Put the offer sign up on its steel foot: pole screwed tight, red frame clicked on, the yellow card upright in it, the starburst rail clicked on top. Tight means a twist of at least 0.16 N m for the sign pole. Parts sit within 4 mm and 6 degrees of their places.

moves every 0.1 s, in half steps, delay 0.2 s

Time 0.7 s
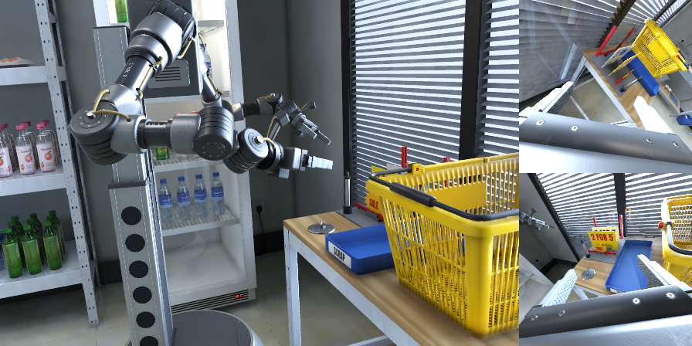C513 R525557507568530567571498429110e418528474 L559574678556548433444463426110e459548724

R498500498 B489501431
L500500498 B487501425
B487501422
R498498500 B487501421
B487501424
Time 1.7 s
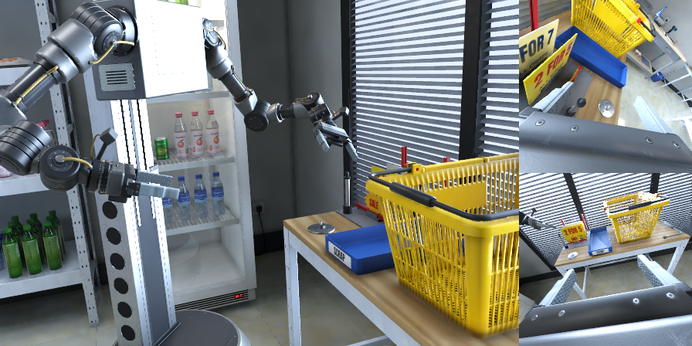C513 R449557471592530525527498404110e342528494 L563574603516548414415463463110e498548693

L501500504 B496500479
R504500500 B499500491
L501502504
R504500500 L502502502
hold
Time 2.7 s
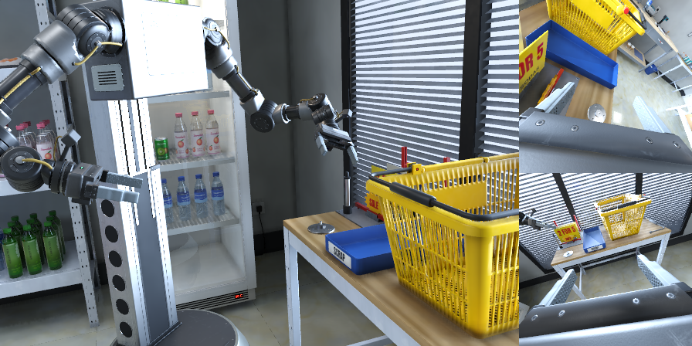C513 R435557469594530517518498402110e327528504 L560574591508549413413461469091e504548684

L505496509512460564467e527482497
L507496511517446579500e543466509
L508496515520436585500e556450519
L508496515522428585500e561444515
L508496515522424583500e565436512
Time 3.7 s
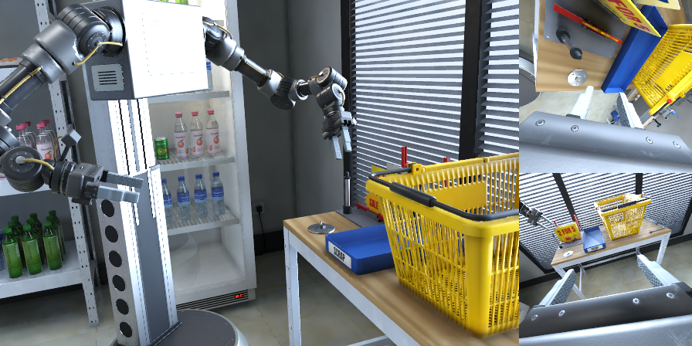C513 R435557469594530517518498402110e327528503 L563573597507581441553447434044e525528688

L506500515523402555500e552422470
L504500515524400549500e547424463
L504500515525396543500e542426455
L504500515525394539500e539426446
L504502515526394533500e533428442
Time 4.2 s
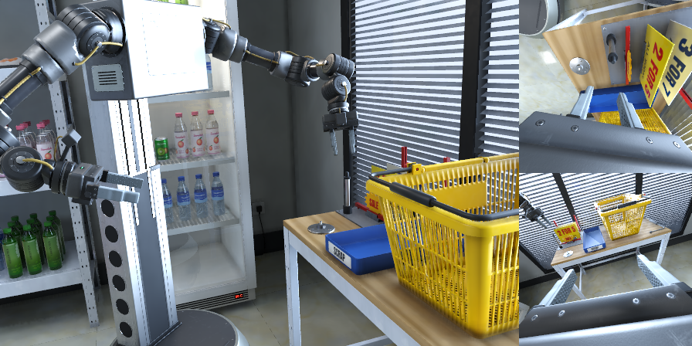C513 R435557469594530517518498402110e327528503 L565573600504593465600496502044e539508682

L504502513527394525500e528430439
L504506515526398519500e524434432
L510522519524408515500e513462439
L513540524521420509500e502502450
L508546517516444504500e496522463
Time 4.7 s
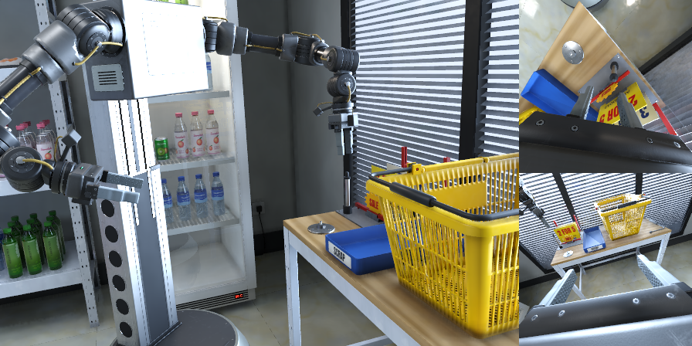C513 R435557469594530517518498402110e327528503 L566574604502599490557507582044e547490667

L503538508508466501500
L500522502504484500500
hold
hold
hold
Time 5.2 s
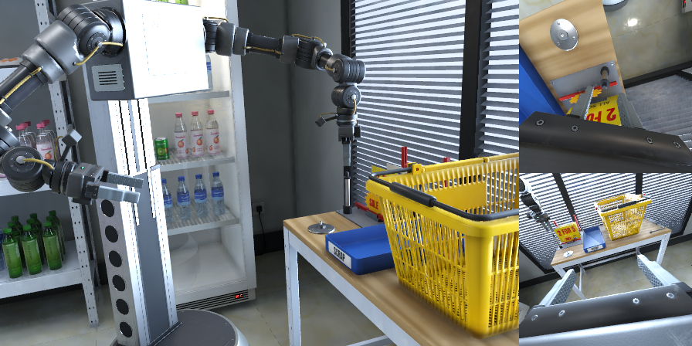C513 R435557469594530517518498402110e327528503 L568583607500600500523500597044e547492659

L500512502
L500526500
L500548500
L500564498
L498572498
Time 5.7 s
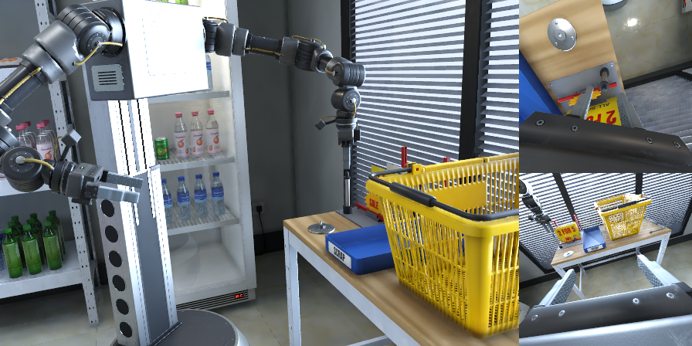C513 R435557469594530517518498402110e327528503 L568586607500600500523500597044e546494658

L498566498
L500548498498500500500
L500530500
L500514500
hold
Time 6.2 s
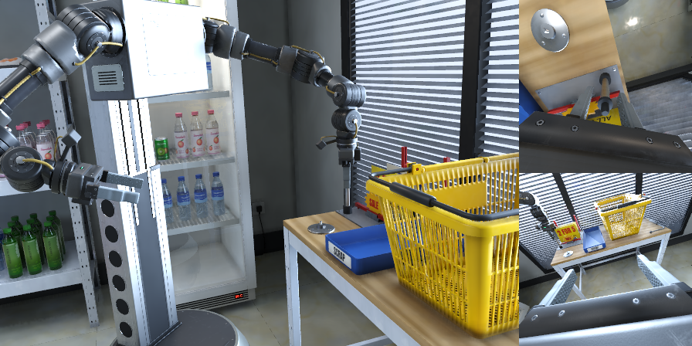C513 R435557469594530517518498402110e327528503 L568602607500600500523500597044e543504654

hold
L500498500500500500460
L500498500500500500460
L500500500500500500460
L500500500500500500462
hold
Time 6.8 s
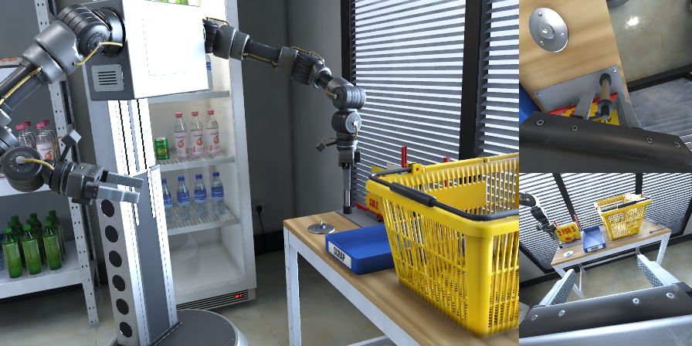C513 R435557469594530517518498402110e327528503 L568603607500600500523500597031e543504654

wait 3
L500488500
L500474500
L496448498
L489432489e513460510
L470440464500498500500e509468489
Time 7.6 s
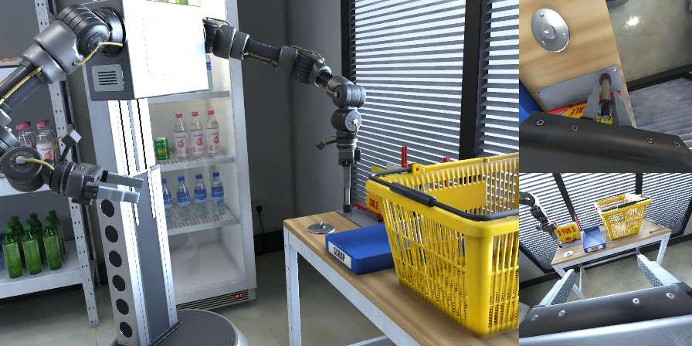C513 R435557469594530517518498402110e327528503 L568601606500600500523500597020e544503654

L447464439e502486464
L433486425
L431494421500498500500
L431498421
L433500423500498500500
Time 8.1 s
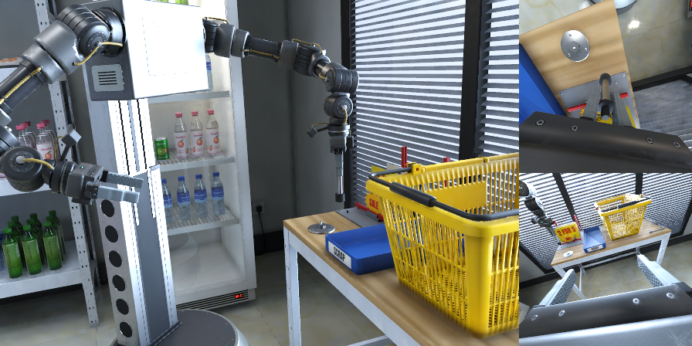C513 R435557469594530517518498402110e327528503 L556589594500600500522500598020e544498647

L442510432
L452520446
L472526468
L489526489
L498518500
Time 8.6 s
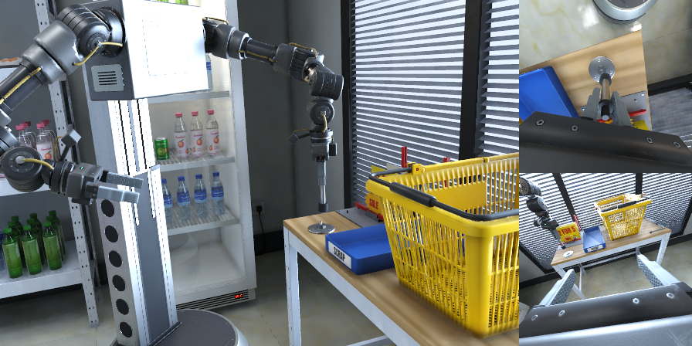C513 R435557469594530517518498402110e327528503 L542591577500600500521500598020e540502634

hold
hold
L500498500
hold
hold
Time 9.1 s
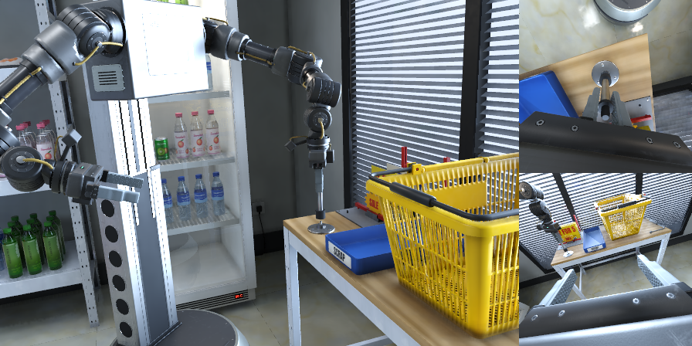C513 R435557469594530517518498402110e327528503 L541595576500600500521500598020e539505632

L502508500
L502516500
L500518500e497504496
L500516500e497502496
hold
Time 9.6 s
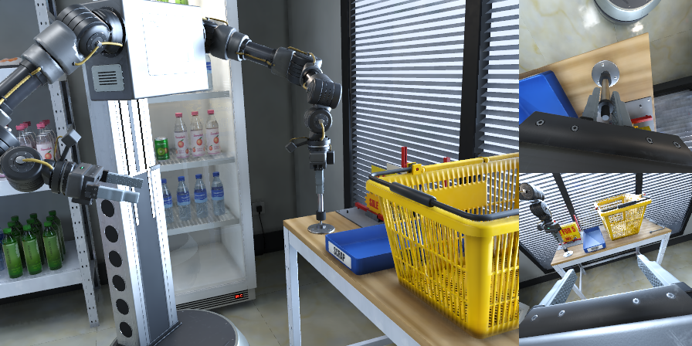C513 R435557469594530517518498402110e327528503 L541596576500600500521500598020e538505632

hold
hold
L498504500
L498506500500506500500
L500504500500544500500
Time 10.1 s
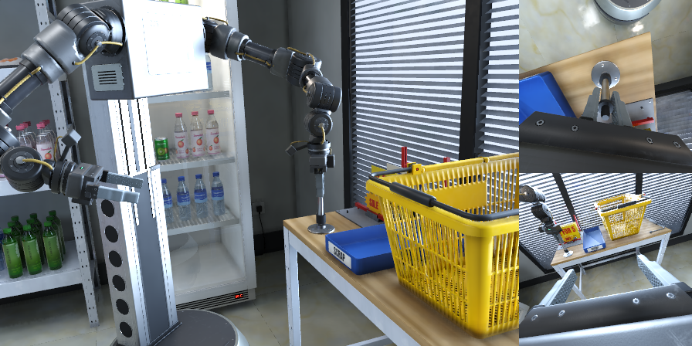C513 R435557469594530517518498402110e327528503 L541598576500600500521500598020e538506631

L500502500500586500500
L500502500500610500500
L500502500500614500500e508470487
L500502500500614500500
L500502500500614500500
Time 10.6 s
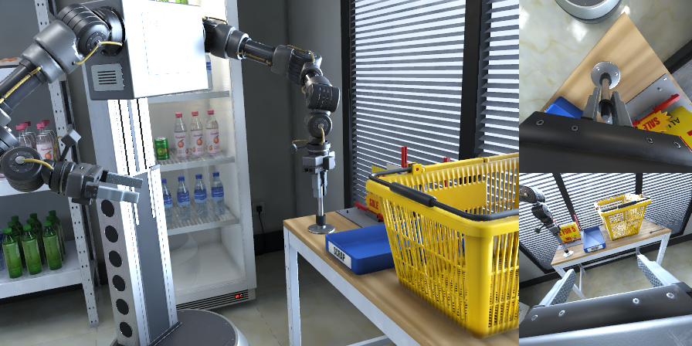C513 R435557469594530517518498402110e327528503 L541599576500600500573500568020e538503630

L500502500500614500500
L500502500500614498500e502470480
L500502500500612498500
L500502500500614498500
L500502500500612498500
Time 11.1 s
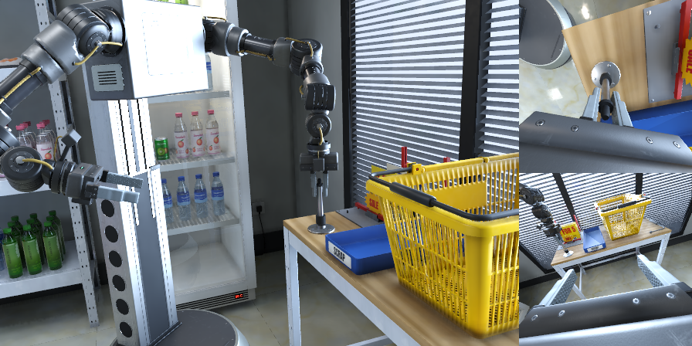C513 R435557469594530517518498402110e327528503 L541599576500600499596500473020e540496627

L500502500500614498500e497470475
L500502500500614498500e498480486
L500502500500614498500e499494494
L500502500500612500500e500502502
L500502500500614500500e498498498
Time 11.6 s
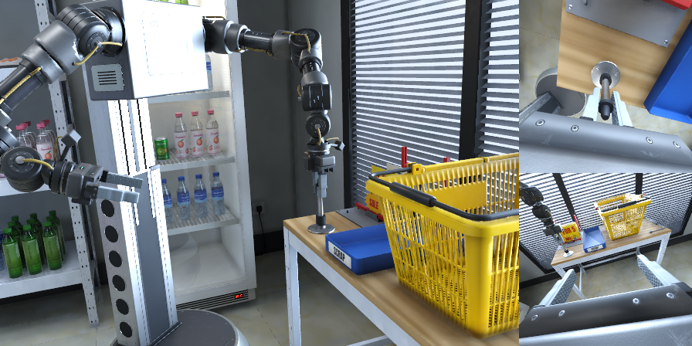C513 R435557469594530517518498402110e327528503 L541599576500600500527500404020e539489622

L500502500498612500500e500502500
L500502500498612500500e500498498
L500500500498614500500e502500500
L500500500498614500500e502502500
L500500500498614500500e502504502
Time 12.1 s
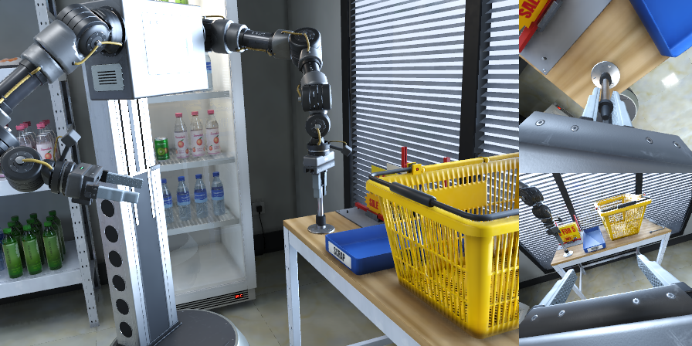C513 R435557469594530517518498402110e327528503 L541599576500600500425500434020e539488621

L500500500498614500500e502504502
L500500500500614500500e500502500
L500500500500612500500e500502500
L500500500500612500500e500502500
L500500500500614500500e500500500
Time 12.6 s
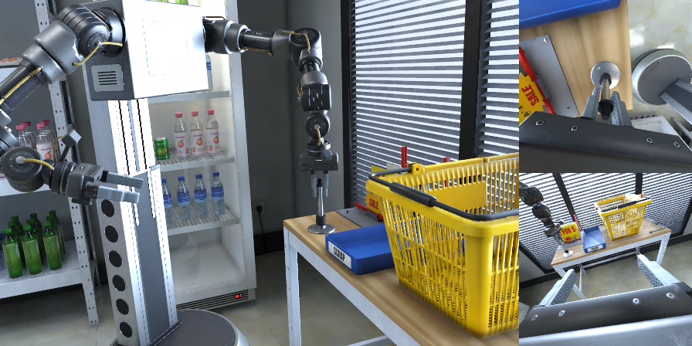C513 R435557469594530517518498402110e327528503 L541599576500600500402500520020e539488621

L500500500500614500500e500500500
L500500500500606500500
L500500500500570500500
hold
hold
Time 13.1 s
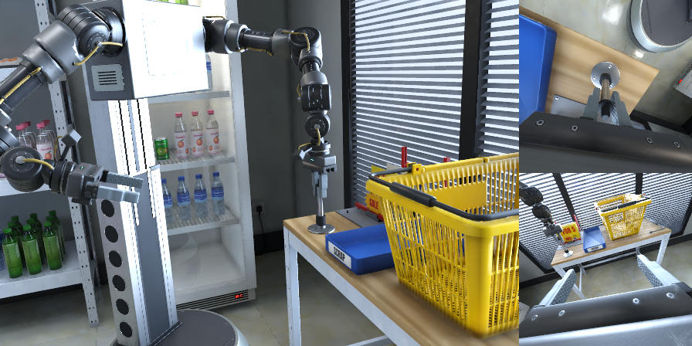C513 R435557469594530517518498402110e327528503 L541599576500600500461500592020e539488621

hold
L500500500500490500510
L500500500500472500500
L500500500500436500500
L500500500500404500500
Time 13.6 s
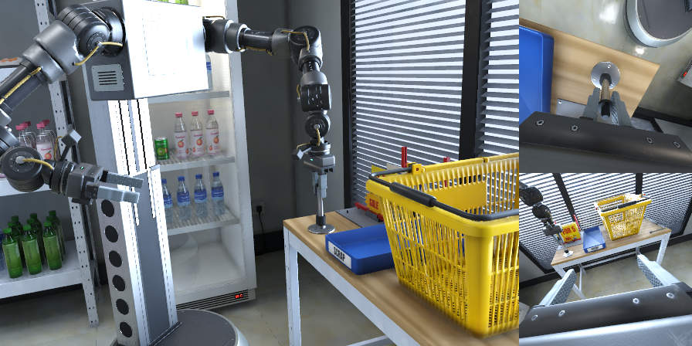C513 R435557469594530517518498402110e327528503 L541599576500600500458500591023e539488621

L500500500500388500500
L500502502500384500500
L502500502500386500500
L500500500500386500500
L500500500500384500500
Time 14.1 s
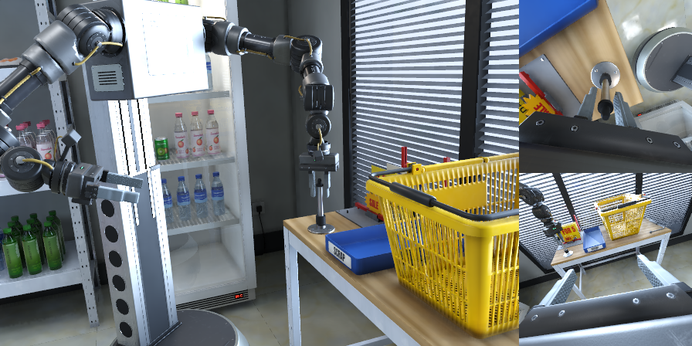C513 R435557469594530517518498402110e327528503 L541599576500600500404500527030e540493625

L500500500500384500500
L500500500500384500500
L500502500500384500500
L500502500500384500500
L500500500500386500500
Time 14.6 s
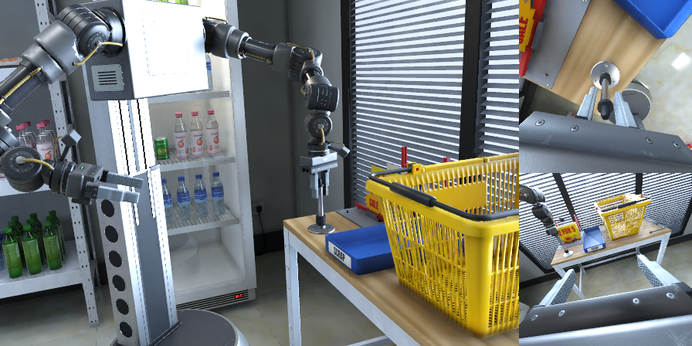C513 R435557469594530517518498402110e327528503 L541599576500600500435500424030e539503630

L500500500500386500500
L500500500500386500500e498508500
L500500500500384500500e500500498
L500498500500386500500e500496496
L498500500500384500500e500496498
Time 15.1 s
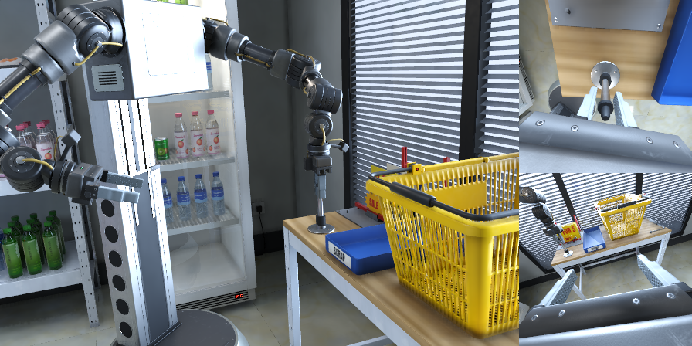C513 R435557469594530517518498402110e327528503 L541599576500600500523500403030e537507631

L500500500500384500500
L500500500500384502500e500502498
L500500502500384502500e500500498
L500500500500384500500e500496498
L500500500500384500500e500500498
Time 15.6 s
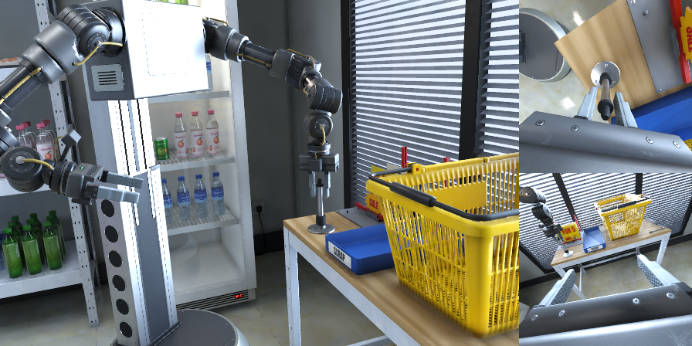C513 R435557469594530517518498402110e327528503 L541599576500600500595500470030e537507631

L500500500500384500500e500502498
L500498500500392502469e500500496
hold
L500500500500498500500
L500502502500552500500e505482495
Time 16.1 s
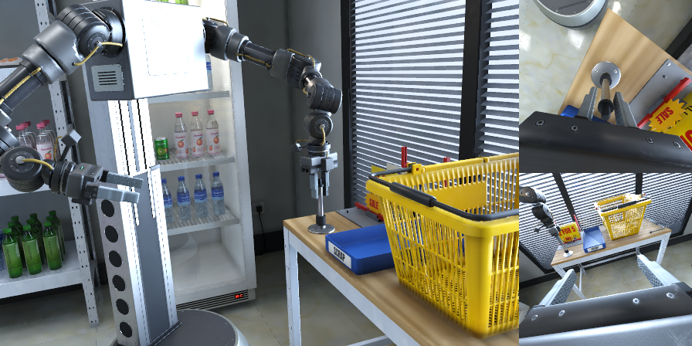C513 R435557469594530517518498402110e327528503 L541599575500600500578500563030e537507631

L500500502500588500500
L500500502500604500500
L500500502500606500500
L500500502500608498500
L500500500500608498500e506470487
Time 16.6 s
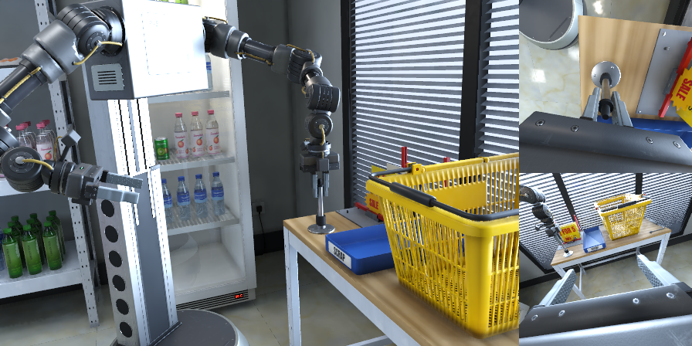C513 R435557469594530517518498402110e327528503 L541599575500600500600501507020e538503630

L502500500500608498500
L502500500500608498500
L502500500500606500500
L502500500498606500500e502470484
L502500500498606500500
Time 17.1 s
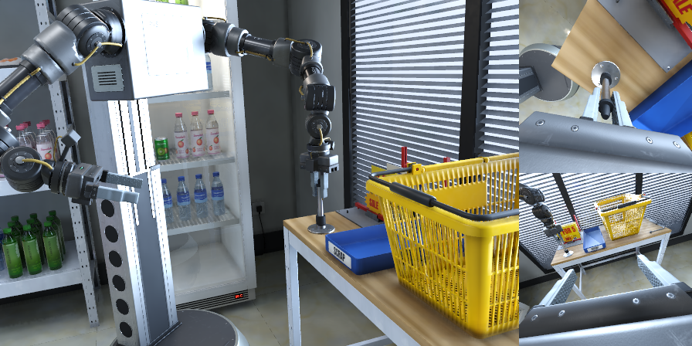C513 R435557469594530517518498402110e327528503 L541599575500600500562500422020e539496626

L502500500500608498500
L502500500500606498500
L502500500498606500500e501486494
L502500500500608500500e500498500
L502500498500608500500e500502504
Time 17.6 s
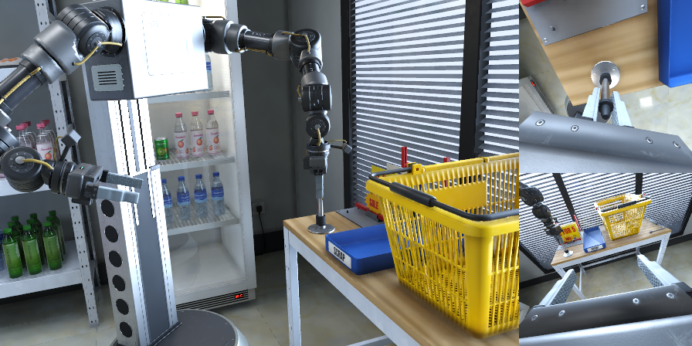C513 R435557469594530517518498402110e327528503 L541599576500600500472500404020e539489622

L502500498498606500500
L502500498498606500500e500496498
L502500498500608500500e500502502
L500498498500608500500e501506506
L500498498500606500500e500500502
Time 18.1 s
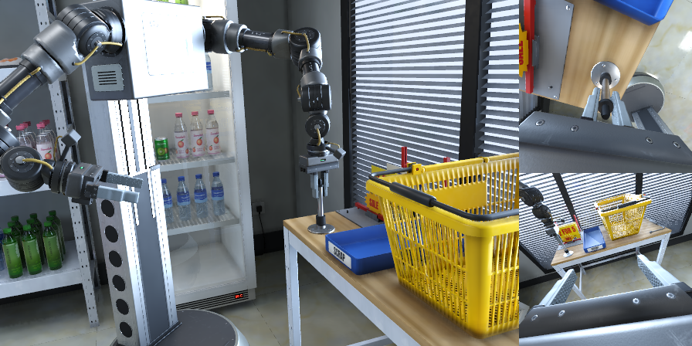C513 R435557469594530517518498402110e327528503 L541599576500600500405500469020e539488621

L500498498500608500500e500500500
L500498498500608500500e499496496
L500498498500608500500e500498500
L500498498500606500500
L500498498500600500500
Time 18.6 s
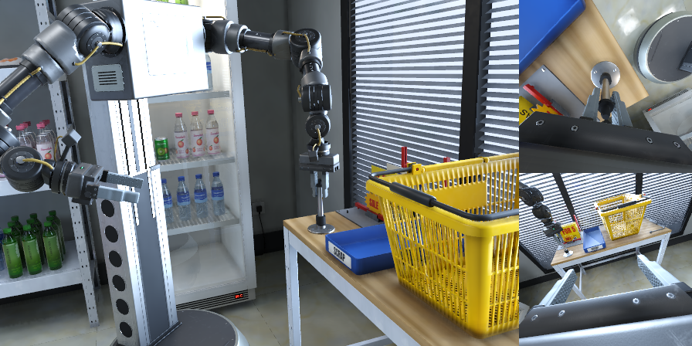C513 R435557469594530517518498402110e327528503 L541599576500600500420500560020e539489622

L500498500500564500500
hold
L500498500500504500500
hold
L498498500500498500510
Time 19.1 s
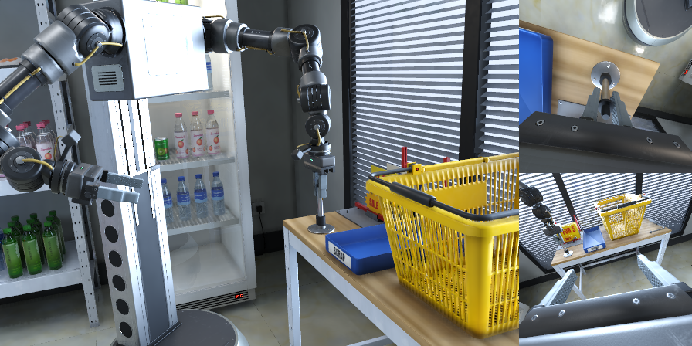C513 R435557469594530517518498402110e327528503 L541599576500600500466500594020e539486620

L498498500500488500500
L498498500500472500500
L500500502500438500500
L502500500500406500500
L502502502500388500500
L500502500500384500500
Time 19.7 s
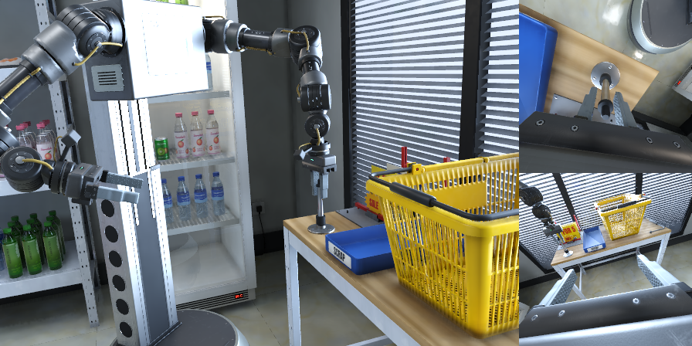C513 R435557469594530517518498402110e327528503 L541599575500600500446500584030e539487621

L500502502500384500500
L500500500500384500500
L500500500500386500500
L500500500500384500500
L500500500500384500500
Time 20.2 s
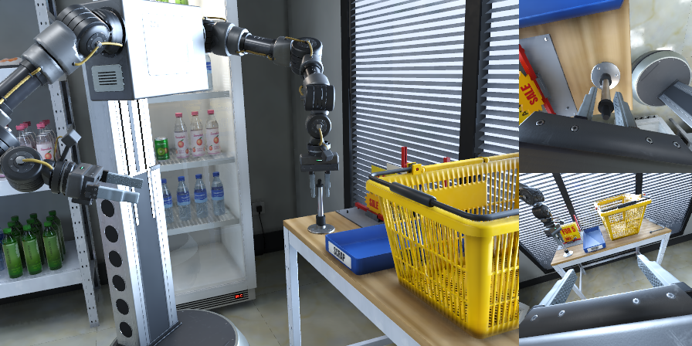C513 R435557469594530517518498402110e327528503 L541599575500600500400500497030e540496626

L500500500500384500500
L498500502500384500500
L500500502500384500500
L500500500500384500500e493520505
L500500500500384500500
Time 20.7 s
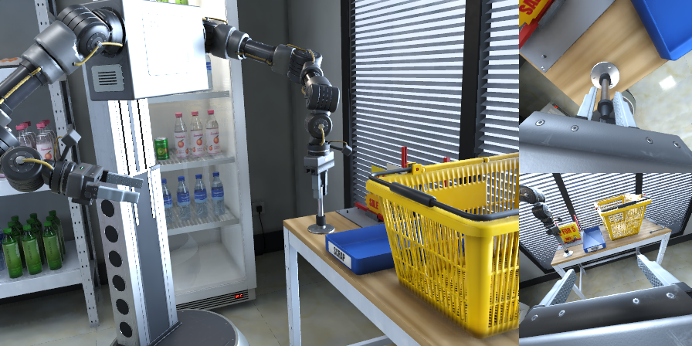C513 R435557469594530517518498402110e327528503 L541599576500600500452500412030e538503630

L500500500500386500500e496510498
L500502500500384502500e498506500
L500498498500384500500e500498500
L500500500500384500500e500498498
L500500500500384500500e500500500
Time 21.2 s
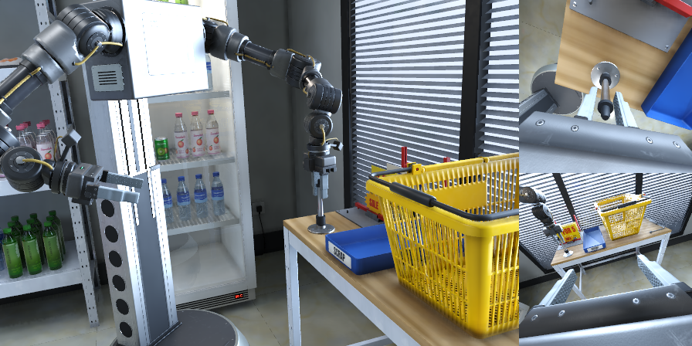C513 R435557469594530517518498402110e327528503 L541599576500600500552500414030e537507631

L500500500500384502500e500500498
L500500500500386502500e500502500
L500498500500384500500e500500498
L500500502500384500500e502494498
L500500502500394500469
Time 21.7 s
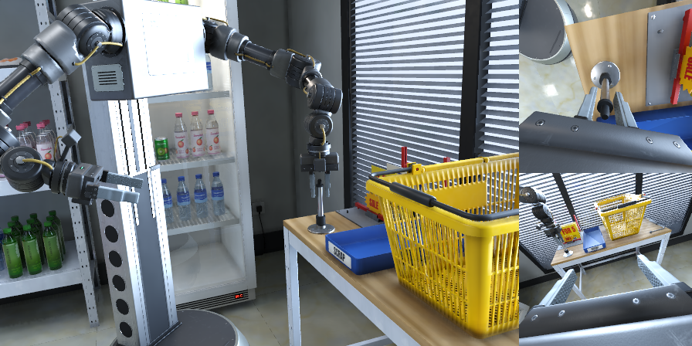C513 R435557469594530517518498402110e327528503 L541599575500600499600500501030e537507631

hold
L498500500500498500500
L500500500500552500500
L500500500500588500500
L500500500500604500500e508472487
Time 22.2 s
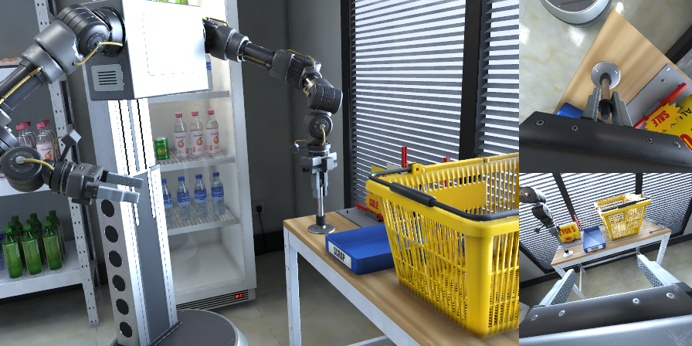C513 R435557469594530517518498402110e327528503 L541599576500600500582500558020e537507631

L500500500500608500500
L500500500500606500500
L500500500500606498500
L500500500500606498500
L500500500500608498500e504468482
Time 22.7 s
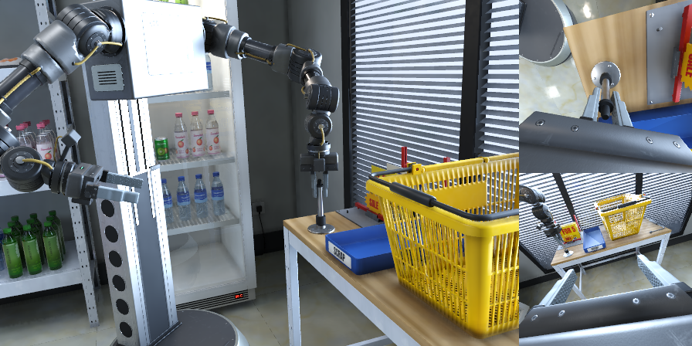C513 R435557469594530517518498402110e327528503 L541599576500600499598500478020e539502629

L500500500500608498500
L500498500500608498500
L500498500500608500500
L500498500500606500500
L500498500500606500500
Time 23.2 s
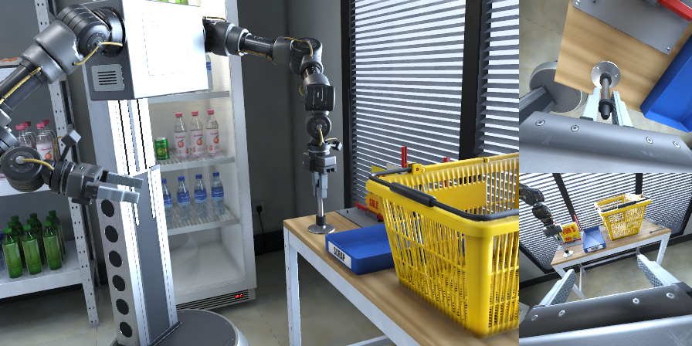C513 R435557469594530517518498402110e327528503 L541599576500600500529500404020e540493625

L500498500500606500500
L500498500498608500500e501482492
L500498500498608500500e500490496
L500498500498608500500e502502502
L500498500498608500500e502502502
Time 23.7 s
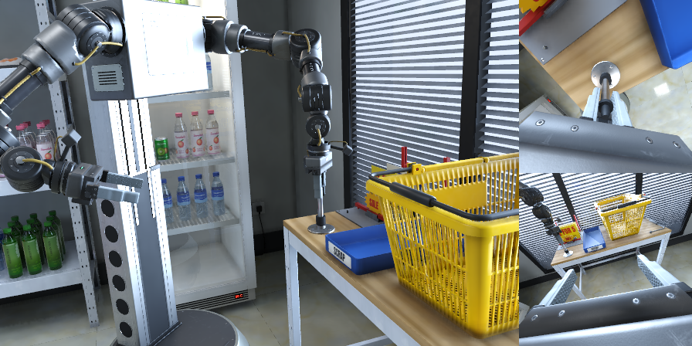C513 R435557469594530517518498402110e327528503 L541599576500600500446500416020e539489622

L500498500498608500500e502500502
L500498500500606500500e500498500
L500498500500606500500e500500500
L500498500500608500500e500500500
L500498500500608500500e500502500
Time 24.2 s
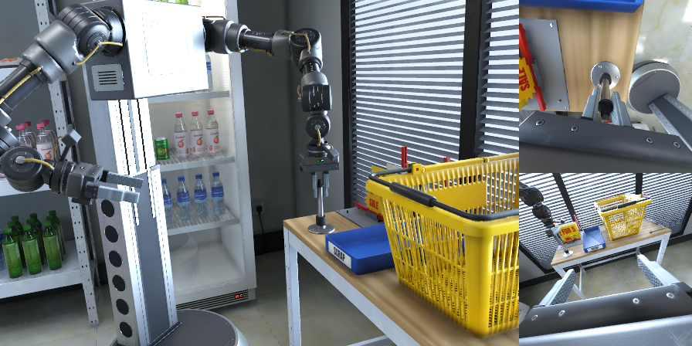C513 R435557469594530517518498402110e327528503 L541599576500600500400500497020e539489621

L500498500500608500500e500498498
L500498500500608500500e500496498
L500498500500598500500
L500498500500564500500
L500498500500526500500
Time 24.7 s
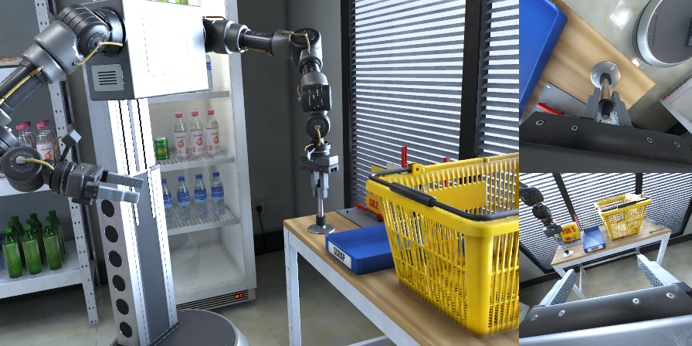C513 R435557469594530517518498402110e327528503 L541599576500600500440500580020e539489621

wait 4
L500496500
hold
hold
L500496500500490500510
L500496500500472500500
